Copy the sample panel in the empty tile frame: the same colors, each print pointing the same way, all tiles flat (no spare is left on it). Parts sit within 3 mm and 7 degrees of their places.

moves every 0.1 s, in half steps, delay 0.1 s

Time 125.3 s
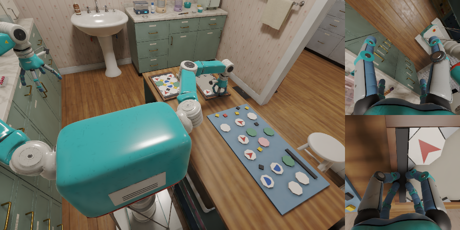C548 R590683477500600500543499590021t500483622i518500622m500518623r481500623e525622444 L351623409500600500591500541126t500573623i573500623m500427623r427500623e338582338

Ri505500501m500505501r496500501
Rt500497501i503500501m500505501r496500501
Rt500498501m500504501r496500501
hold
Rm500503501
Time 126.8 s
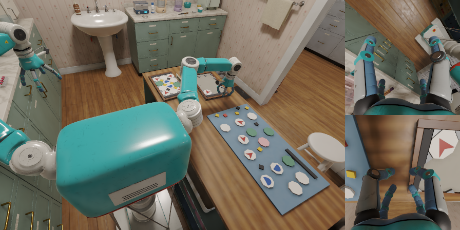C548 R597673464500600500536500593050t500468623i531500623m500531623r469500623e527616444 L352623409500600500591500541126t500573623i573500623m500427623r427500623e338582338

R552496403498486499500
R552496403498488501500
R552498401499488502500
R552498403500486500500
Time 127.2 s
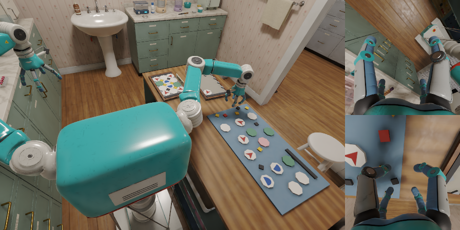C548 R608673442500600500527500596065t500460623i540500624m500539623r461500623e535614443 L352623409500600500591500541126t500573623i573500623m500427623r427500623e338582338

R552498403500486500500
R552498403500488500500
R552498403500488500500
R552498403500486500500
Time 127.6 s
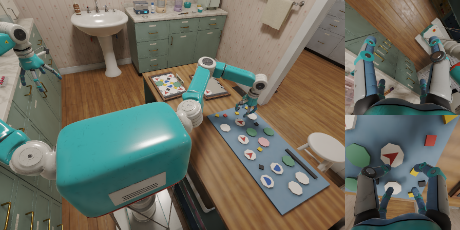C548 R619673421500600500517500599066t500460623i540500623m500539623r461500623e549613439 L352623409500600500591500541126t500573623i573500623m500427623r427500623e338582338

R552498403500486500500
R552498403498486499500
R552498403498488499500
R552498403500488500500
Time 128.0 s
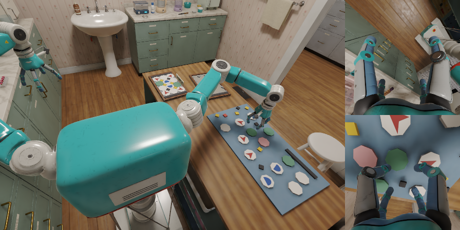C548 R630673399500600500506500600066t500460623i540500623m500539623r461500623e566612431 L352623409500600500591500541126t500573623i573500623m500427623r427500623e338582338

R552496401500486500500
R552498401500486500500
R552498403500488500500
R552498403500488500500
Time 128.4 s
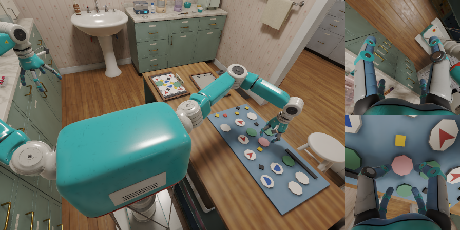C548 R642673377499600500496500600066t500460623i540500623m500539623r461500623e582609417 L352623409500600500591500541126t500573623i573500623m500427623r427500623e338582338

R551498405501488498500
R552496403501486498500e548466393
R552496403500486500500
R552500403500488500500
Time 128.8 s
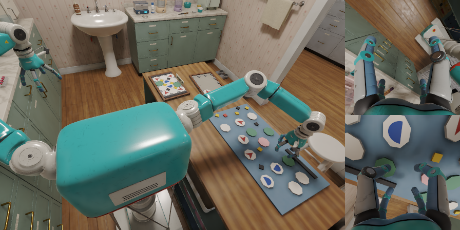C548 R653672356500600500486500599066t500460623i540500623m500539623r461500623e594603395 L352623409500600499591500541126t500573623i573500623m500427623r427500623e338581338

R550512408498488499500e527516381
R545522419498488499500e521538387
R535528437500488500500
R527520450501490498500
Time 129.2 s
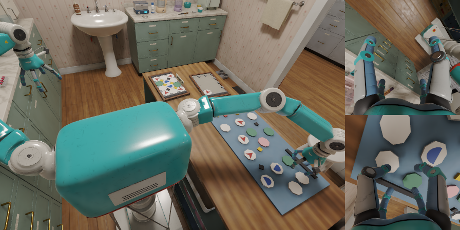C548 R663675336499600499477500597066t500460623i540500623m500539623r461500623e600605368 L352623409500600499591500541126t500573623i573500623m500427623r427500623e338581338

R517514470501492498500
R509508484
R504502493501498498500
hold
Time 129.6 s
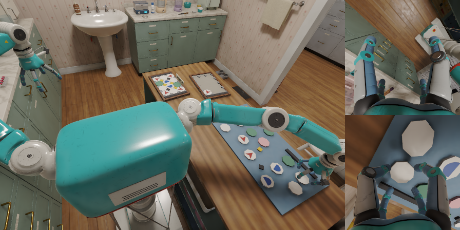C548 R667679328500600500471500596066t500460623i540500623m500539623r461500623e601613355 L352623409500600500591500541126t500573623i573500623m500427623r427500623e338581338

hold
hold
hold
hold
hold
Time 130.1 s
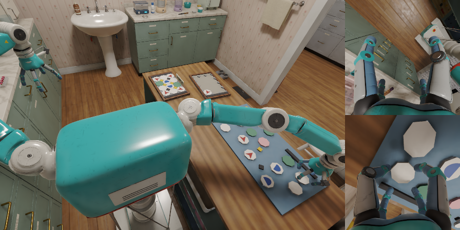C548 R667679328500600500471500596066t500460623i540500623m500539623r461500623e601613355 L352623409500600500591500541126t500573623i573500623m500427623r427500623e338581338

hold
R500498500
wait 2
R497506497
R495512494
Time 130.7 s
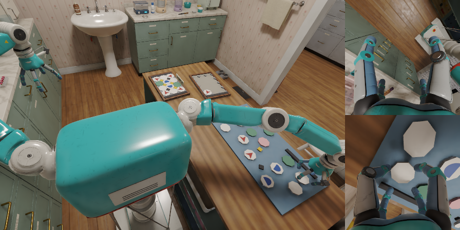C548 R667680328500600500471500596066t500460623i540500623m500539623r461500623e601613355 L352623409500600500591500541126t500573623i573500623m500427623r427500623e338581338

R497516497
R499516498
R501512498
R501506498
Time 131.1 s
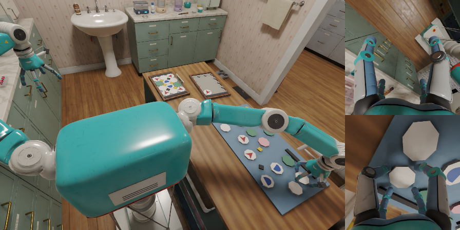C548 R666683327500600500471500596066t500460623i540500623m500539623r461500623e601614355 L352623409500600500591500541126t500573623i573500623m500427623r427500623e338581338

R500502500
hold
Rt500505500i495500500m500496500r504500500
Rt500512500i488500500m500488500r512500500
Rt500513500i488500500m500488500r512500500
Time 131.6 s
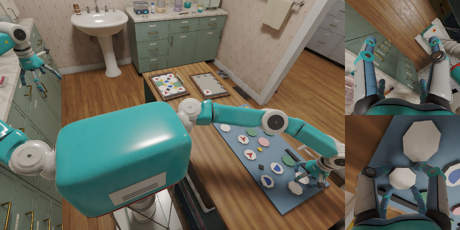C548 R666684327500600500471500596065t500461623i539500623m500539623r461500623e601615354 L352623409500600500591500541126t500573623i573500623m500427623r427500623e337581338

Rt500509500
R498500499499500502500t500504498i493500497m500492497r508500497
hold
Rt500508497i488500496m500488496r513500496
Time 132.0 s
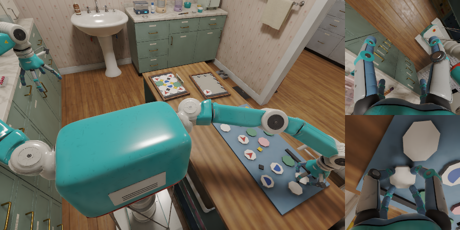C548 R666683327500600500470500596045t500472624i530500623m500531624r469500624e601615355 L351623409500600500591500541126t500573623i573500623m500427623r427500623e338581338

R501502498t500508498i487500497m500487497r514500497
Rt500509498i486500497m500486497r515500497
Rt500510497i485500495m500485495r516500495
Rt500511496i483500494m500483494r518500494
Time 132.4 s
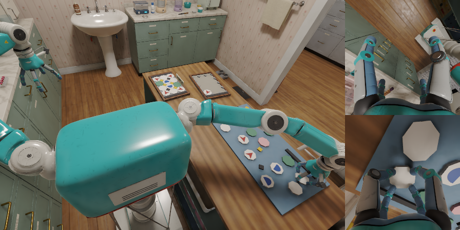C548 R666683327500600500470500596043t500473623i529500623m500529623r470500623e601615354 L351623409500600500591500541126t500573623i573500623m500427623r427500623e337581338

Ri482500493m500482493r519500493
Rt500513496i481500493m500481493r520500493
Rt500514495i479500492m500479492r522500492
hold
Rt500516493i477500490m500477490r524500490
R500492500i476500489m500476489r525500489
R498480501t500517493i474500489m500474489r527500489
R491464518500496500500t500518492i473500488m500473488r528500488
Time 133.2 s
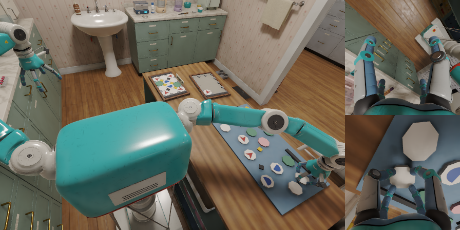C548 R666682327500600500471500596043t500473623i529500623m500529623r470500623e601615354 L352623409500600500591500541126t500573623i573500623m500427623r427500623e337581338

R479454537500492500500t500519492i472500487m500472487r529500487
R467454563500488500500t500520491i471500486m500471486r530500486
R457462581500486500500t500521490i470500485m500470485r531500485
R451476590500486500500t500522490i469500484m500469484r532500484
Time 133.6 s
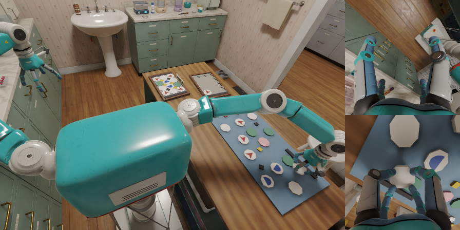C548 R661674338500600500464500593043t500473623i529500623m500529623r470500623e600604369 L352623409500600500591500541126t500573623i573500623m500427623r427500623e338581338

R450486592500488500500t500522489i468500483m500468483r533500483
R450492594501488502500t500523489i467500482m500467482r534500482
R449496595501486502500
R449498595500486500500e447520601
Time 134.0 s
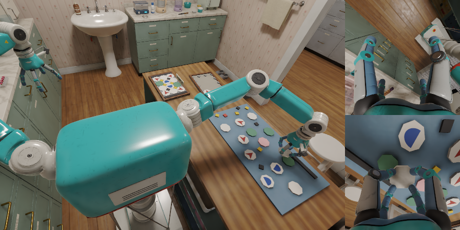C548 R650671359500600500455500589043t500473623i529500623m500529623r470500623e593602397 L352623409500600500591500541126t500573623i573500623m500427623r427500623e338581338

R448498597500486500500
R449496595499486502500
R451496596501486502500
R451498594502488501500
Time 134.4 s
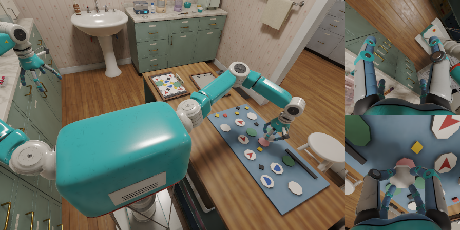C548 R639671381500600500445500584043t500473623i529500623m500529623r470500623e580606418 L352623409500600500591500541126t500573623i573500623m500427623r427500623e338581338

R450498594500488500500
R449498595500486500500
R451496596500486500500
R451496594500486500500
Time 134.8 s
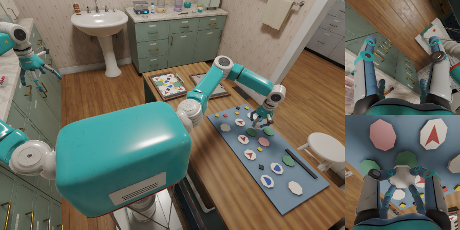C548 R628671402500600500437500578043t500473623i529500623m500529623r470500623e564606431 L352623409500600500591500541126t500573623i573500623m500427623r427500623e338581338

R449498595501486502500
R451498594501486502500
R451498596500486500500
R449498595500486500500
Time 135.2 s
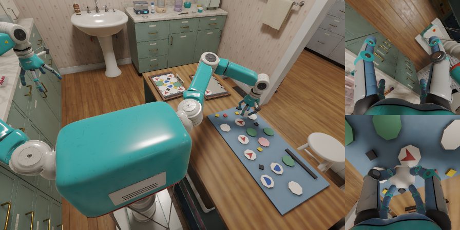C548 R617671424500600500429500570043t500473623i529500623m500529623r470500623e549606438 L352623409500600500591500541126t500573623i573500623m500427623r427500623e338581338

R449498595502486501500
R451496594502486501500
R451496594500488500500
R451498594500488500500
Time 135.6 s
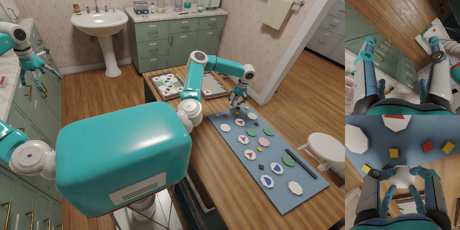C548 R606671445500600500422500562043t500473623i529500623m500529623r470500623e535607442 L352623409500600500591500541126t500573623i573500623m500427623r427500623e338581338

R451498594500486500500
R449500595500486500500
R450504594502486501500
R456516587502486501500
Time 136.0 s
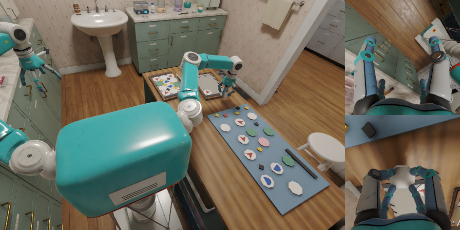C548 R595671467500600500416500554043t500473623i529500623m500529623r470500623e527609443 L352623409500600500591500541126t500573623i573500623m500427623r427500623e338581338

R460528580500486500500
R467528563500488500500
R476522547502490501500
R485512529502492501500
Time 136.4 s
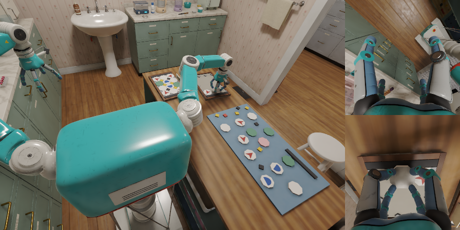C548 R587677483500600500411500546043t500473623i529500623m500529623r470500623e526615444 L352623409500600500591500541126t500573623i573500623m500427623r427500623e338581338

R494506513
R497502503
R500498500
hold
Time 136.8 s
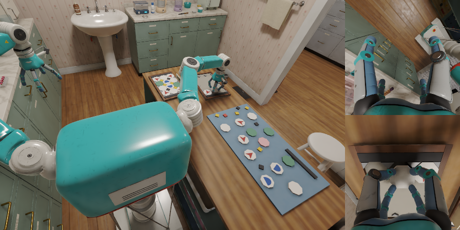C548 R585679487500600500410500543043t500473623i529500623m500529623r470500623e526617444 L352623409500600500591500541126t500573623i573500623m500427623r427500623e338581338

hold
hold
R501496498500498500500
hold
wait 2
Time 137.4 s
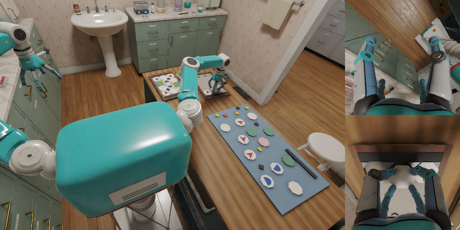C548 R585679487500600500409500543043t500473623i529500623m500529623r470500623e527617444 L352623409500600500591500541126t500573623i573500623m500427623r427500623e338581338

R501498498
R505500497
R508502494
R506502493500498500500
R503504497
R500506500
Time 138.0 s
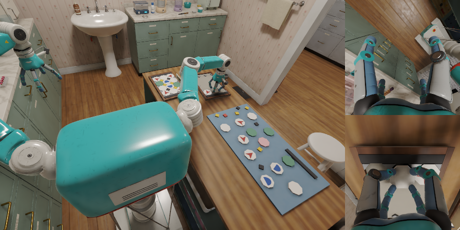C548 R586680486500600500409500542043t500473623i529500623m500529623r470500623e527617444 L352623409500600500591500541126t500573623i573500623m500427623r427500623e338581338

R501508498
R501506498
R501504498
R501502498
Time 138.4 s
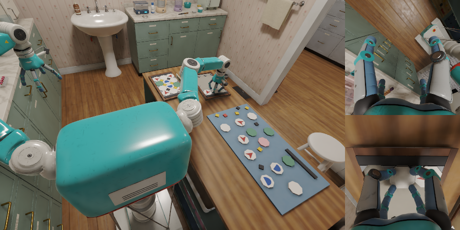C548 R586682486500600500409500542043t500473623i529500623m500529623r470500623e527618444 L352623409500600500591500541126t500573623i573500623m500427623r427500623e338581338

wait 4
Rt500522489i468500483m500468483r533500483
Rt500513494i479500491m500479491r522500491
Rt500500499i496500498m500496498r505500498
Rt500494500i504500500m500504500r497500500
Rt500493501i505500500m500505500r496500500
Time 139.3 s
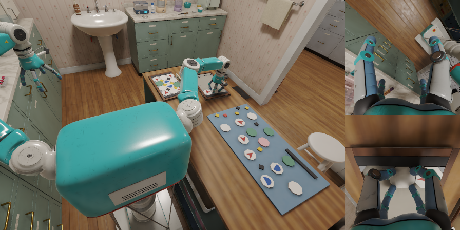C548 R586682486500600500409500542043t500473623i529500623m500529623r470500623e527619444 L352623409500600500591500541126t500573623i573500623m500427623r427500623e338581338

Rt500493501i506500500m500506500r495500500
Rt500497500i503500500m500503500r497500500
hold
Rt500501500
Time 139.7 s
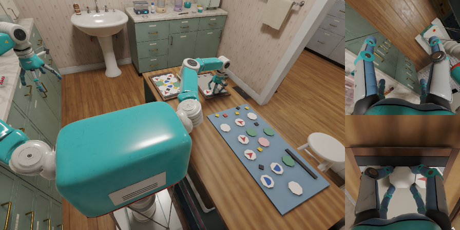C548 R586682486500600500409500542054t500466623i534500623m500534623r466500623e527619444 L352623409500600500591500541126t500573623i573500623m500427623r427500623e338581338

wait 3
R501486498
R502472494
R508460479
R516456461t500496500i504500500m500504500r496500500
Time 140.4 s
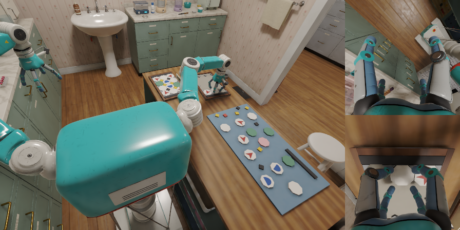C548 R586679485500600500409500542054t500467623i534500623m500534623r466500623e527617444 L352623409500600500591500541126t500573623i573500623m500427623r427500623e338581338

R525464436t500494500i506500500m500506500r494500500
R533478418
R535488408
R536494404
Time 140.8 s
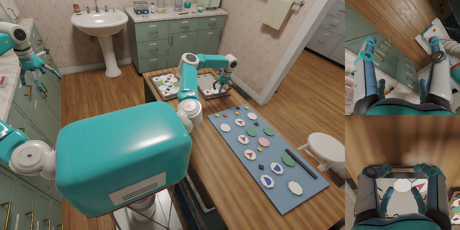C548 R592673470500600500409500542064t500461623i539500623m500539623r461500623e525611443 L352623409500600500591500541126t500573623i573500623m500427623r427500623e338581338

R539496403
R539498403
R540498401499500502500
R538496401
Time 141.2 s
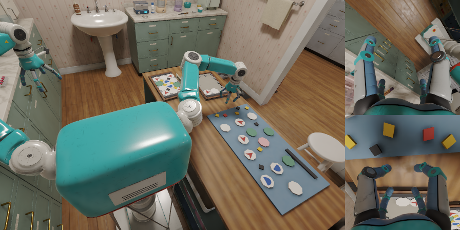C548 R600673449500600500409500542065t500461623i540500623m500540623r460500623e527608443 L352623409500600500591500541126t500573623i573500623m500427623r427500623e338581338

R537496402500500500500
R539498403
R539498403
R540498401
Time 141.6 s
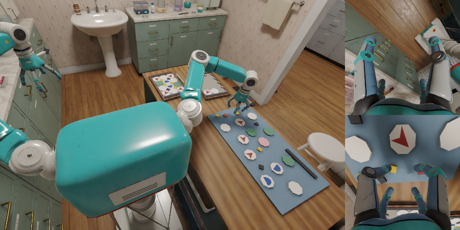C548 R608673427500600500409500542065t500461623i540500623m500540623r460500623e537606441 L352623409500600500591500541126t500573623i573500623m500427623r427500623e338581338

R539498403
R539498403
R537498402
R538498401
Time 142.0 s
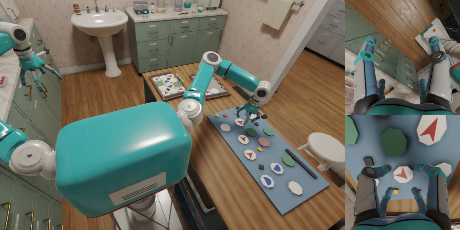C548 R617673406500600500409500542065t500461623i540500623m500540623r460500623e551605437 L352623409500600500591500541126t500573623i573500623m500427623r427500623e338581338

R540498401
R539498403500498500500
R539498403
R539498403
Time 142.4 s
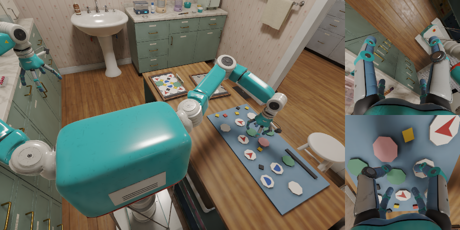C548 R625673384500600500409500541065t500461623i540500623m500540623r460500623e567604429 L352623409500600500591500541126t500573623i573500623m500427623r427500623e338581338

R537498402
R536498404
R539498403
R540498401
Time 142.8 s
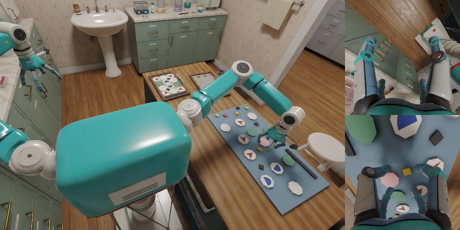C548 R633673362500600500409500541065t500461623i540500623m500540623r460500623e582603415 L352623409500600500591500541126t500573623i573500623m500427623r427500623e338581338

R539498403
R538498405
R537498402
R537500402500500500500
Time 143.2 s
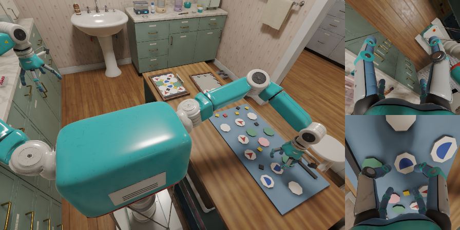C548 R641673341500600500409500541065t500461623i540500623m500540623r460500623e593601396 L352623409500600500591500541126t500573623i573500623m500427623r427500623e338581338

R535510408
R533522418
R526526435
R519522451
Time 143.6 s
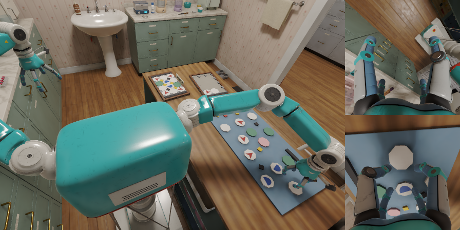C548 R649676322499600501409499541065t500461623i540500623m500540623r460500623e599602373 L352623409500600500591500541126t500573623i573500623m500427623r427500623e338581338

R513514470
R507506483
R504502493
R501500498
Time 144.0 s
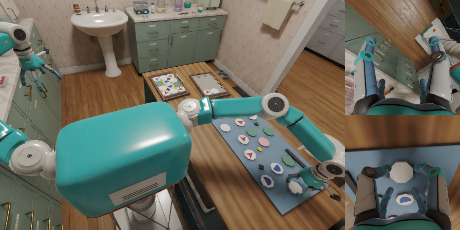C548 R651679316500600500409499541065t500461623i540500623m500540623r460500623e600605364 L352623409500600500591500541126t500573623i573500623m500427623r427500623e338581338

hold
hold
hold
R505504497500498500500
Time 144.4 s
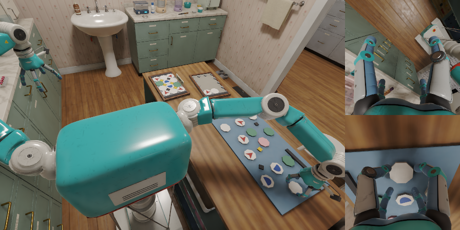C548 R651679316500600500409500541065t500461623i540500623m500540623r460500623e600605364 L352623409500600500591500541126t500573623i573500623m500427623r427500623e338581338

R507512498
R505516497
R501518498
R500512500
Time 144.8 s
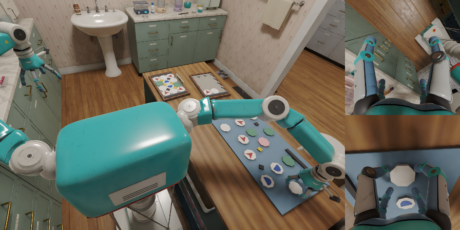C548 R652682315500600500408500540065t500461623i540500623m500540623r460500623e601607362 L352623409500600500591500541126t500573623i573500623m500427623r427500623e338581338

R500506500t500504500i496500500m500496500r504500500
R500502500t500512500i488500500m500488500r512500500
Rt500512500r512500500
Ri488500500m500488500r512500500
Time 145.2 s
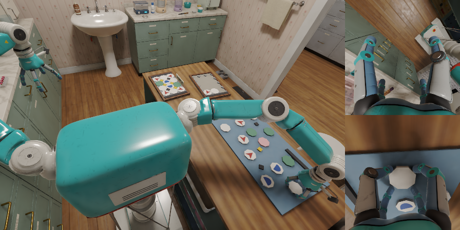C548 R652684315500600500408500540053t500467624i534500623m500534623r466500623e601607362 L352623409500600500591500541126t500573623i573500623m500427623r427500623e338581338

Rt500504498i495500498m500494498r506500498
Rt500509497i490500497m500489497r511500496
Rt500508497i489500496m500488496r511500496
Rt500508498i487500496m500487496r513500496
Ri486500496m500485496r514500496
Rt500510497i485500495m500484495r516500495
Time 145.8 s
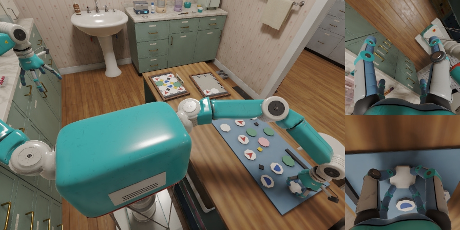C548 R652684315500600500408500540043t500473623i530500623m500530623r471500623e601607362 L352623409500600500591500541126t500573623i573500623m500427623r427500623e338581338

Ri483500494m500483494r517500494
Rt500511495i482500493m500481493r518500493
R500492500t500512496i481500493m500480493r520500493
R500478500498500499500t500513495i479500492m500479492r521500492
R501460498t500514494i478500491m500477491r522500491
R500452500t500515494i477500491m500476490r523500490
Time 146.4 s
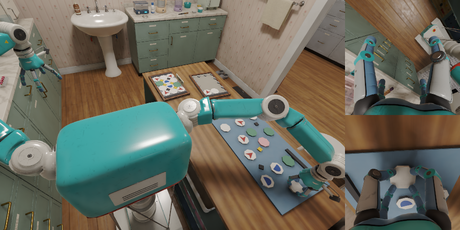C548 R652681316500600499408500540043t500474623i530500623m500530623r471500623e601606363 L352623409500600500591500541126t500573623i573500623m500427623r427500623e338581338

R500452500t500516493i476500489m500475489r525500489
R500458500t500517493i474500489m500474489r526500489
R501474498t500518492i473500488m500473488r527500488
Ri472500487m500471487r528500487
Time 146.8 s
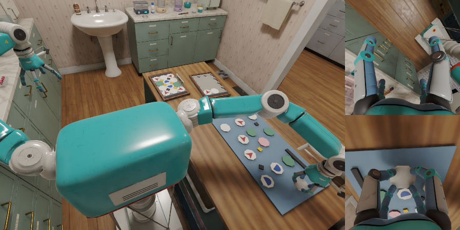C548 R652671316500600499408501540043t500474623i530500623m500530623r471500623e600603365 L352623409500600500591500541126t500573623i573500623m500427623r427500623e338581338

Rt500519491i471500486m500470486r529500486
Rt500520491i470500486m500469485r530500485
Rt500521490i469500485m500468484r532500484 B501500500
Rt500522489i468500483m500467483r533500483 B509500500
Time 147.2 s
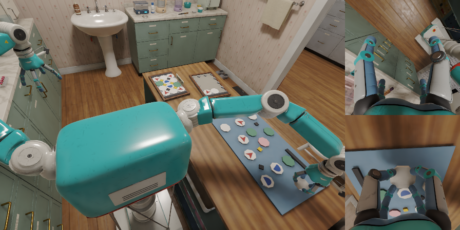C548 R652671315500600499408500540043t500474623i530500623m500530623r471500623e600603365 L352623409500600500591500541126t500573623i573500623m500427623r427500623e338581338

B524500501
B537500501
B545500502
B545500503
